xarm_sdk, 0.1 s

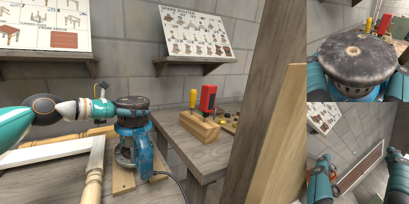R 464 -519 1156, 89 -20 41, -45 -47 76, 126, tips 0 -75 146, 12 74 147, -12 74 147. L 582 76 907, 65 -72 -22, -73 -68 5, 101, tips 0 58 145, 12 -59 146, -12 -60 147. Base. Head 1 16. Camera 201 2 1044, 96 2 -28, 2 -100 0
right.set_servo_cartesian([463.5, -519.1, 1155.8, 61.9, -30.7, 92.7])
right.set_gripper_position(850)
right.move_thumb(0.0, -74.9, 145.6)
right.move_index(11.5, 73.7, 146.7)
right.move_middle(-11.5, 73.7, 146.7)
left.set_servo_cartesian([581.5, 75.7, 907.5, 166.7, -76.9, -34.3])
left.set_gripper_position(681)
left.move_thumb(0.0, 58.4, 145.3)
left.move_index(11.5, -59.0, 145.7)
left.move_middle(-11.5, -60.5, 146.5)
base.move(0.0, 0.0, 0.0)
head.move(1.4, 16.0)

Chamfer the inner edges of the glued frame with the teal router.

right.set_servo_cartesian([461.4, -519.4, 1156.7, 61.7, -30.7, 92.8])
right.move_index(11.5, 73.6, 146.8)
right.move_middle(-11.5, 73.6, 146.8)
left.set_servo_cartesian([585.5, 77.9, 909.7, 164.4, -76.6, -32.6])
left.set_gripper_position(578)
left.move_thumb(0.0, 25.3, 144.7)
left.move_index(11.5, -32.4, 147.0)
left.move_middle(-11.5, -32.7, 147.7)
base.move(0.2, -0.1, 0.0)
